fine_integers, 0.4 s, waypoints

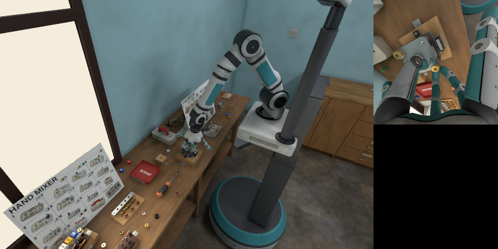R 398 287 121, 13 -1 -99, -18 98 -4, 17, tips 0 -17 147, 109 -35 133, 9 13 147, -10 13 147, -111 -36 131. Base. Camera -21 1062 958, 40 -69 -60, -86 -51 2
39791,28678,12124,-2714,29958,-406,1684,0,-1673,14720,10921,-3543,13260,945,1307,14695,-972,1321,14721,-11083,-3581,13059,0,0,0

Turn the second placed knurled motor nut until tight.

39803,28664,12157,-804,30103,-552,34,0,-954,14349,11121,-3665,13071,545,748,14444,-559,754,14404,-11137,-3631,13008,2,1,1
